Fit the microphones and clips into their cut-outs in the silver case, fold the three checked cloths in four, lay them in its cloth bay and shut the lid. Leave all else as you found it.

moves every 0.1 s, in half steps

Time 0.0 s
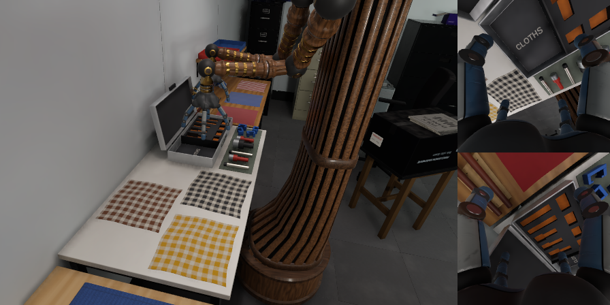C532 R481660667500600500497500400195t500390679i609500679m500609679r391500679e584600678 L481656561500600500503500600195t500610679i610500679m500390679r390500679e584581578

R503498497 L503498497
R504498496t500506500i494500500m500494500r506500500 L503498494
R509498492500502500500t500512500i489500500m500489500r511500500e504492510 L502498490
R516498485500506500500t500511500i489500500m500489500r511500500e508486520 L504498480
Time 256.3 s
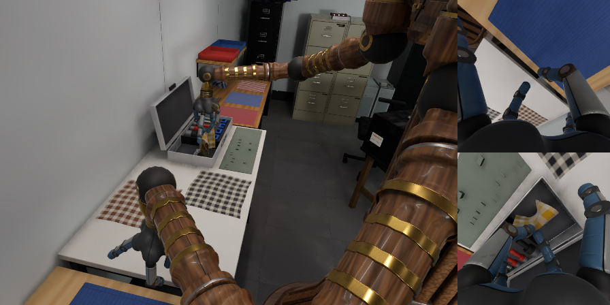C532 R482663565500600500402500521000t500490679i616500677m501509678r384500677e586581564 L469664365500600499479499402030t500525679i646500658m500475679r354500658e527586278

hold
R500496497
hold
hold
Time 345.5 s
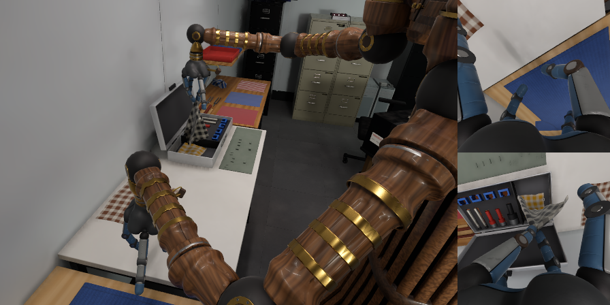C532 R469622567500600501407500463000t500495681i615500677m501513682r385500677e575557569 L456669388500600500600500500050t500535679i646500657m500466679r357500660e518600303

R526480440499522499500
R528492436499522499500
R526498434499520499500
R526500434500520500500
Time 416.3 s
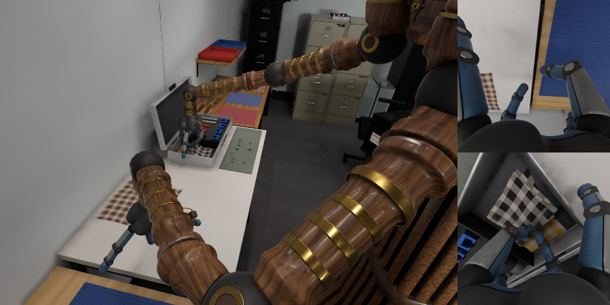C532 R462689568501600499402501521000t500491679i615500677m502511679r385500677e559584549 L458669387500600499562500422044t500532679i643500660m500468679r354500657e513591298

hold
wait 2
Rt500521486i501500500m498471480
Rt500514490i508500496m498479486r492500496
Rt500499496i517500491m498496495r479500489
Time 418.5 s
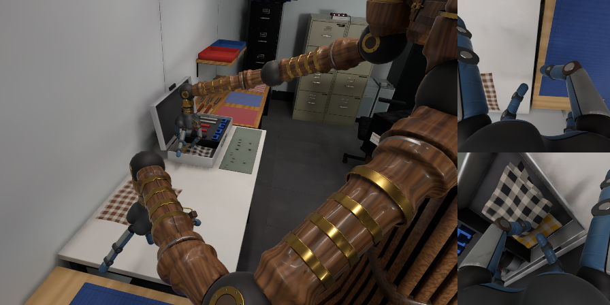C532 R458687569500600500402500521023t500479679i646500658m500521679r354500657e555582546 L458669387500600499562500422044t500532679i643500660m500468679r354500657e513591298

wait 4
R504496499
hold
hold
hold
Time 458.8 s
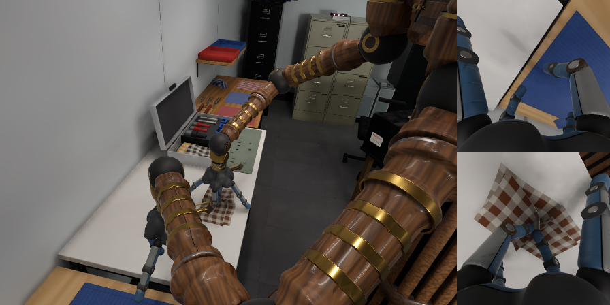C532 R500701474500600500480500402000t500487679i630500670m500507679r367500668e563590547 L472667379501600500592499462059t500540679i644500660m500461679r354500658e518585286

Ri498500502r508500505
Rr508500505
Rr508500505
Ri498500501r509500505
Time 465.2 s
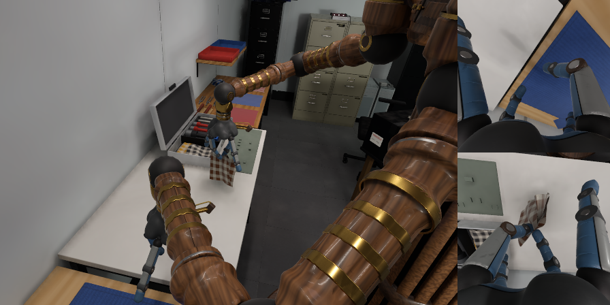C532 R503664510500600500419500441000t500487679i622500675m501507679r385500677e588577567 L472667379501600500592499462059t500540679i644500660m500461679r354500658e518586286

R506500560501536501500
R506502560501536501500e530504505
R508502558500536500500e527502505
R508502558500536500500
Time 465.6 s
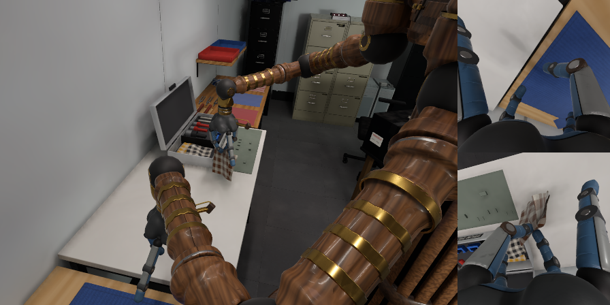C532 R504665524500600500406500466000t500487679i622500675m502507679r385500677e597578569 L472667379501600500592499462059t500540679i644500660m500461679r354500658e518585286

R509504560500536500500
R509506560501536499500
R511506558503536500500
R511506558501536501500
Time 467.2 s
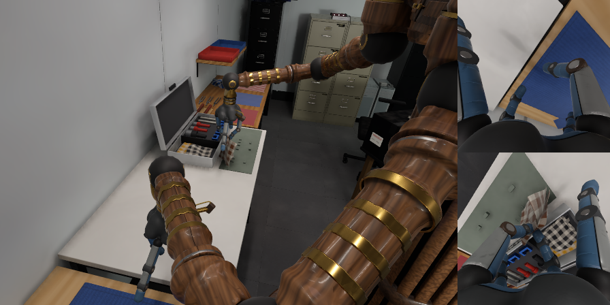C532 R509669561500600500401500517000t500487679i622500675m503507679r385500677e612580569 L472667379501600500592499462059t500540679i644500660m500461679r354500658e518585286

hold
hold
R502496496
hold
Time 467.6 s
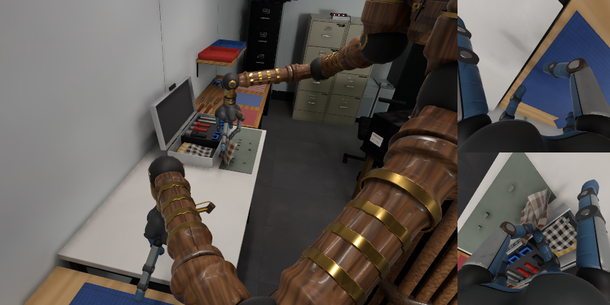C532 R509669561500600500401500517000t500487679i622500675m503507679r385500677e612580569 L472667379501600500592499462059t500540679i644500660m500461679r354500658e518585286

hold
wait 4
R499502499500502500500
R496508498
R492514500
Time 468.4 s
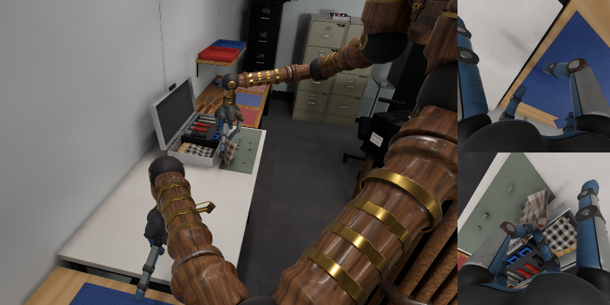C532 R508670561500600500402500517000t500487679i622500675m503507679r385500677e611581569 L472667379501600500592499462059t500540679i644500660m500461679r354500658e518585286

R486518502e473502498
R479522503
R470522503500502500500
R467522506
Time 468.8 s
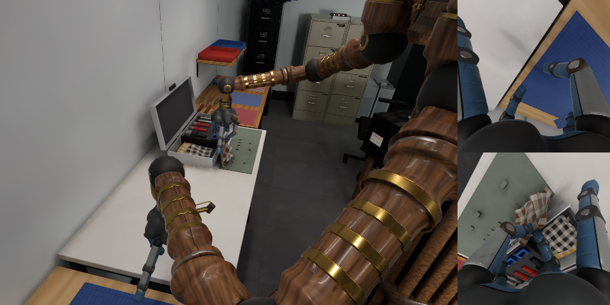C532 R503675562500600499402500518000t500487679i622500675m503507679r385500677e605582568 L472667379501600500592499462059t500540679i644500660m500461679r354500658e518585286

R466520504
R464514506501502501500
R463510507
R463508507
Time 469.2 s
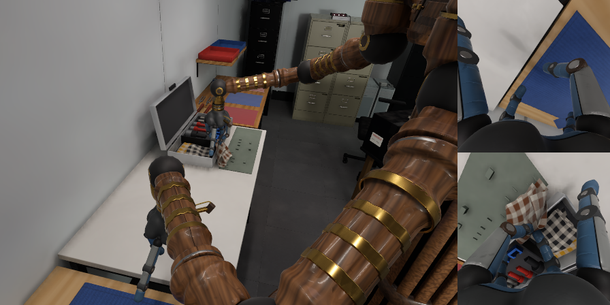C532 R495679564500600499402501519000t500487679i622500675m503507679r385500677e596584566 L472667379501600500592499462059t500540679i644500660m500461679r354500658e518585286

R462506506
R460504507501502501500e449494490
R462502506e451492488
R466500507
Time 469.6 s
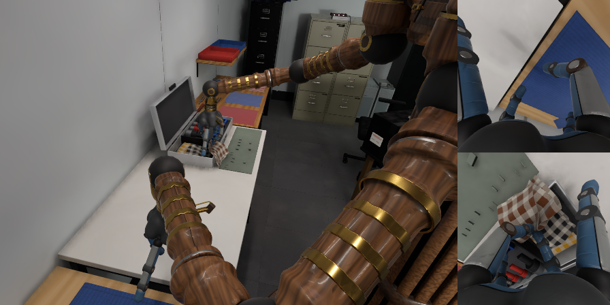C532 R486681566501600499402501520000t500487679i622500675m503507679r385500677e587583563 L472667379501600500592499462059t500540679i644500660m500461679r354500658e518585286

R472500505
R483500502501502501500
R490498501
R496498501
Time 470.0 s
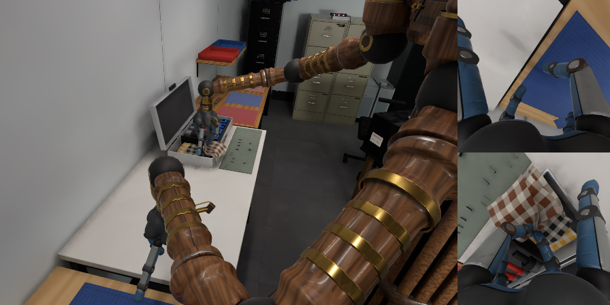C532 R481682567500600500402500521000t500487679i622500675m503507679r385500677e582583562 L472667379501600500592499462059t500540679i644500660m500461679r354500658e518585286

hold
hold
hold
hold
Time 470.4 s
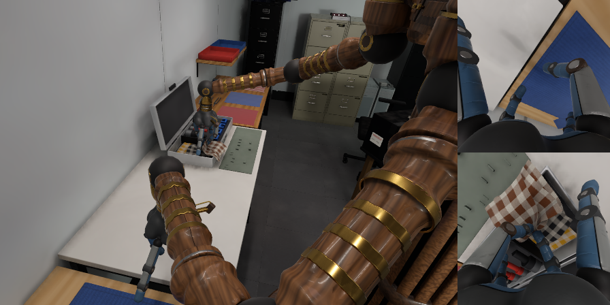C532 R481682568500600500402500521000t500487679i622500675m503507679r385500677e582583561 L472667379501600500592499462059t500540679i644500660m500461679r354500658e518585286

hold
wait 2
R499498499
R493498498
R489500500
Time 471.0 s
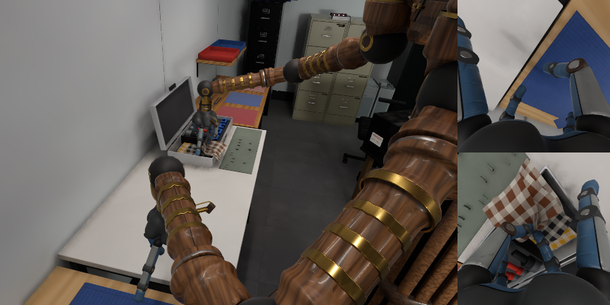C532 R480682568500600500402500521000t500487679i622500675m503507679r385500677e581583561 L472667379501600500592499462059t500540679i644500660m500461679r354500658e518585286

R484500501
R480500502
R476502503
R474502505
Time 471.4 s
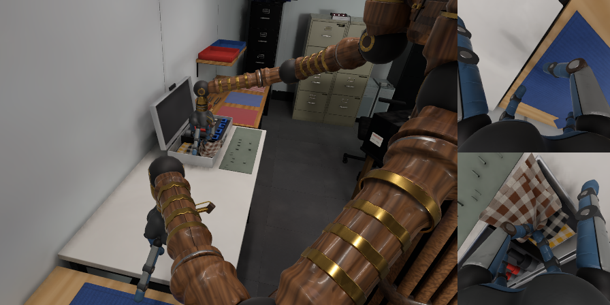C532 R475683569500600500402500521000t500487679i622500675m503507679r385500677e575583559 L472667379501600500592499462059t500540679i644500660m500461679r354500658e518585286

R474502502
R476502503
R476504503
R476506503
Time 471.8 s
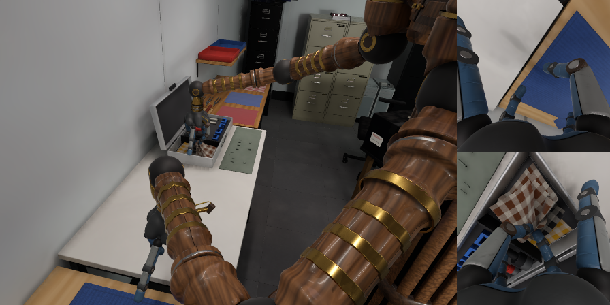C532 R470684570500600499402500521000t500487679i622500675m503507679r385500677e568582555 L472667379501600500592499462059t500540679i644500660m500461679r354500658e518585286

R477506502503498500500e455492479
R480506502
R483504502501500501500
R492502500
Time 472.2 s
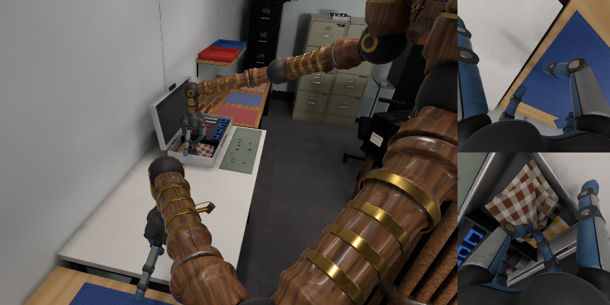C532 R464686571500600500402500520000t500487679i622500675m503507679r385500677e562581552 L472667379501600500592499462059t500540679i644500660m500461679r354500658e518585286

R496500498
R499500499
hold
hold
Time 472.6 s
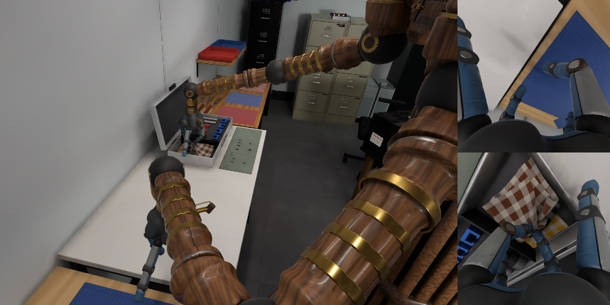C532 R463686571500600500402500520000t500487679i622500675m503507679r385500677e560582551 L472667379501600500592499462059t500540679i644500660m500461679r354500658e518585286

hold
R503496500
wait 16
Rt500515490i509500495m497479484r493500497
Rt500503496i517500488m497497494r480500489
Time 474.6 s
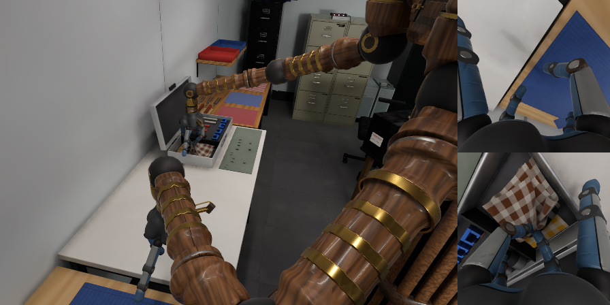C532 R463686571500600500402500520000t500488678i625500674m502507678r381500676e560581551 L472667379501600500592499462059t500540679i644500660m500461679r354500658e518585286

Rt500493500i522500483m497512500r481500489
Rt500491501i517500487m498514501r480500487
Rt500490502i513500490m498515502r486500489
Rt500496501m500507502r490500492
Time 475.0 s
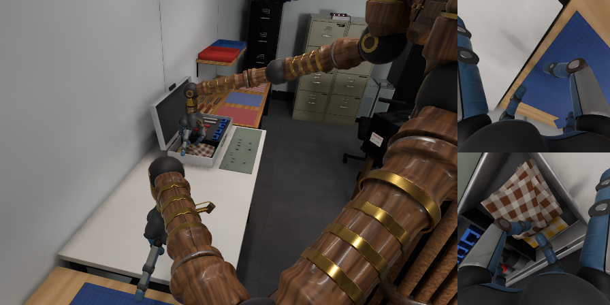C532 R463686571500600500402500520020t500479679i642500662m500519678r358500661e560581551 L472667379501600500592499462059t500540679i644500660m500461679r354500658e518585286

Ri504500496r496500496
Rt500501500m500499500r497500497
Rr495500496
Rr497500497
R500498497
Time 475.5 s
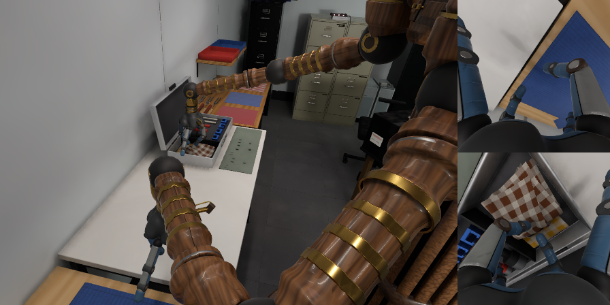C532 R463686571500600500402500520023t500479679i646500658m500521679r358500661e560581551 L472667379501600500592499462059t500540679i644500660m500461679r354500658e518585286

R496498498r495500496
R492496500r495500496
R490492501
R489488500
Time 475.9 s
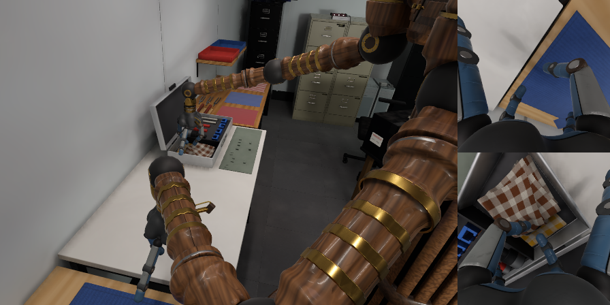C532 R460686571500600500402500520023t500479679i646500658m500521679r355500658e558581549 L472667379501600500592499462059t500540679i644500660m500461679r354500658e518585286

R490488501500500500500
R496492498
hold
hold
R503496500
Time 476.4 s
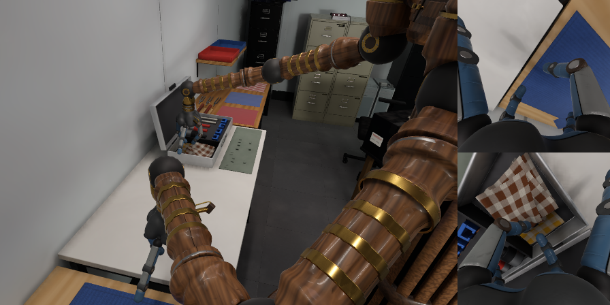C532 R459685572500600500402500520023t500479679i646500658m500521679r354500658e556580549 L472667379501600500592499462059t500540679i644500660m500461679r354500658e518585286

hold
R503494497
R502490496
R500482494
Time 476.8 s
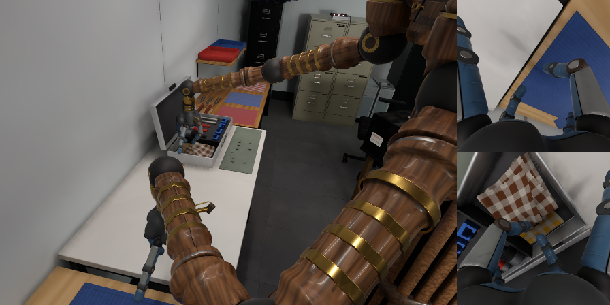C532 R459684572500600500402500520023t500479679i646500658m500521679r354500658e556580549 L472667379501600500592499462059t500540679i644500660m500461679r354500658e518585286

R500472489
R502464482
R507460475
R512460469e514484517
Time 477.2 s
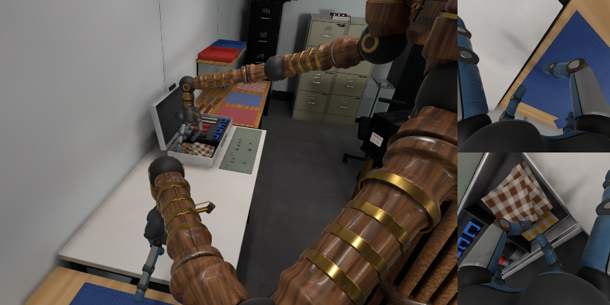C532 R459678569500600500402500520023t500479679i646500658m500521679r354500658e559578552 L472667379501600500592499462059t500540679i644500660m500461679r354500658e518585286

R515460464
R515462464
R514464462
R513466464
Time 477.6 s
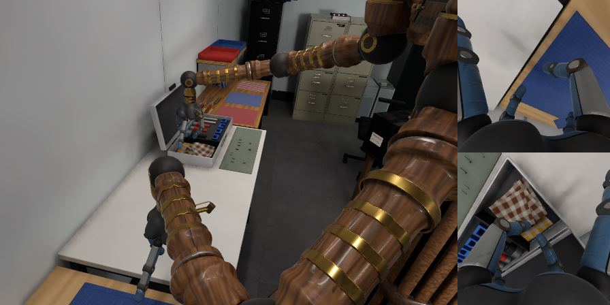C532 R462669560500600501402499520023t500479679i646500658m500521679r354500658e565575557 L472667379501600500592499462059t500540679i644500660m500461679r354500658e518586286

R512470469
R511476476
R508482482
R505490490
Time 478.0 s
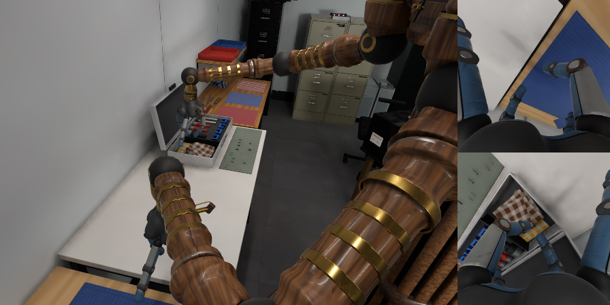C532 R464664555500600501402500520023t500479679i646500658m500521679r354500658e567575559 L472667379501600500592499462059t500540679i644500660m500461679r354500658e518586286

hold
hold
hold
R503496497
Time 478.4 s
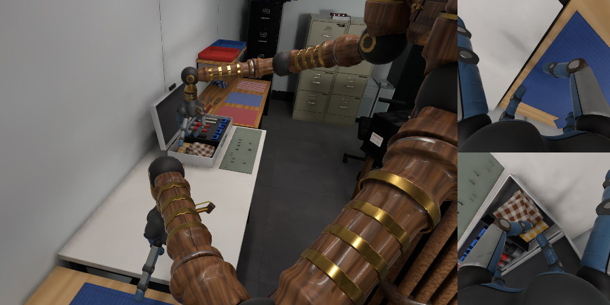C532 R464664555500600500402500520023t500479679i646500658m500521679r354500658e567574559 L472667379501600500592499462059t500540679i644500660m500461679r354500658e518586286

R503492497t500495500m500505500
R500484494500500503500t500489500m500511500
R497472491501500504500t500485500m500516500e498486504
R496458487503500506500t500488500e498480507
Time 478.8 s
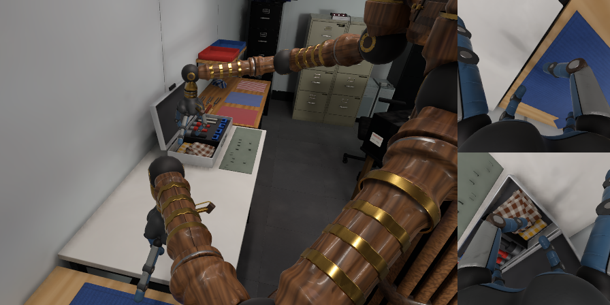C532 R463659554498600501402498520046t500466679i646500658m500532678r354500658e568573560 L472667379501600500592499462059t500540679i644500660m500461679r354500658e518585286

R494444481501500507500e503480509
R489432477501500510500t500498500e501478510
R485424475502500511500e500478508
R481424474502500511500e496474507
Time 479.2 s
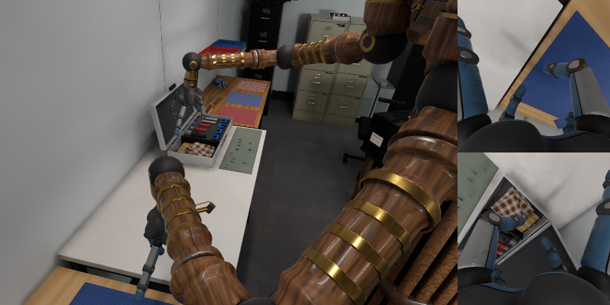C532 R460644549490599503403489520055t500462679i646500658m500537679r354500658e570568563 L472667379501600500592499462059t500540679i644500660m500461679r354500658e518585286

R475428474501498510500e486472502
R464432473501498510500e473474495
R456438473502500511500e466476490
R450446473501500513500e462480486
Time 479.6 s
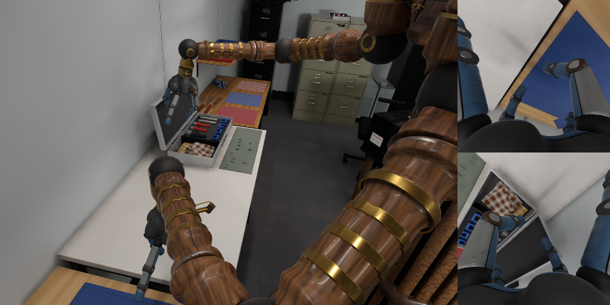C532 R451630543482598504404481520055t500462679i646500658m500537679r354500658e567562563 L472667379501600500592499462059t500540679i644500660m500461679r354500658e518585286

R444450473501500513500e458482482
R440454474502500511500e454482477
R437460474502500511500e450484473
R437462474502500511500e451484471
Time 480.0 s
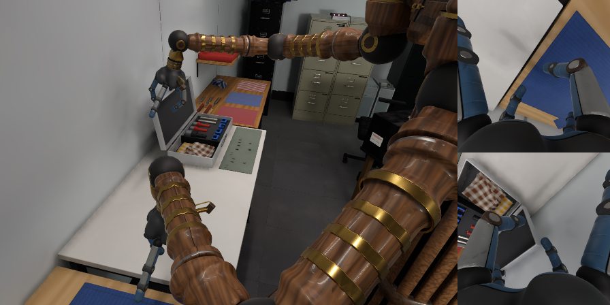C532 R436621538474596505406473519055t500462679i646500658m500537679r354500658e558558559 L472667379501600500592499462059t500540679i644500660m500461679r354500658e518585286

R440462477502500511500e456484473
R450468481502500511500e461486476
R462476483501500510500
R475480488501498507500
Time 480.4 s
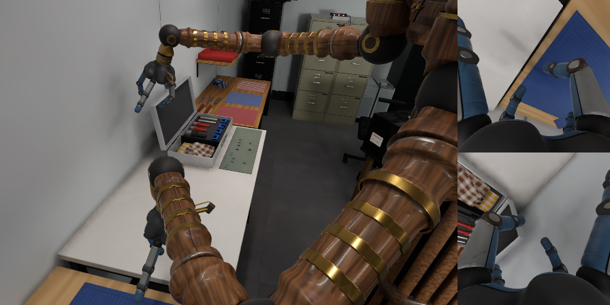C532 R425615534468594506408467519055t500462679i646500658m500537679r354500658e551554555 L472667379501600500592499462059t500540679i644500660m500461679r354500658e518585286

R486488494
hold
hold
hold
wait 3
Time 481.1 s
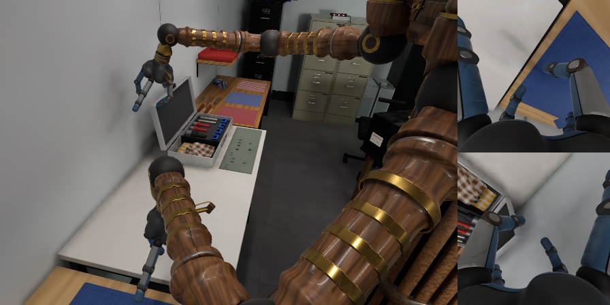C532 R424614534467594506408466518055t500462679i646500658m500537679r354500658e549554554 L472667379501600500592499462059t500540679i644500660m500461679r354500658e518585286

R503498500
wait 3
B500498500
B499492500
B499482500
